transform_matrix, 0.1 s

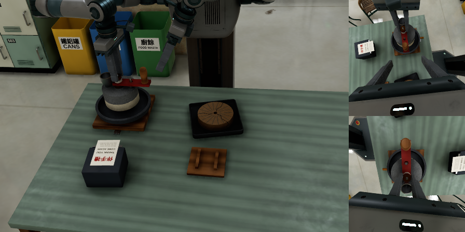R 515 -264 179, 1 0 -100, 99 -17 1, 28. L 512 -83 255, 0 -45 -89, -100 -1 0, 103. Base. Camera 1606 221 961, -74 -19 -65, -18 98 -9
right matrix: 0.170 0.985 0.009 0.515 0.985 -0.170 -0.001 -0.264 0.000 0.009 -1.000 0.179; gripper: 0.028
left matrix: 0.005 -1.000 0.005 0.512 -0.893 -0.006 -0.451 -0.083 0.451 -0.002 -0.893 0.255; gripper: 0.103
base: 0.000 0.000 0.000

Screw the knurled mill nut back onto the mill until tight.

right matrix: 0.387 0.922 0.007 0.514 0.922 -0.387 -0.002 -0.264 0.001 0.008 -1.000 0.179; gripper: 0.000
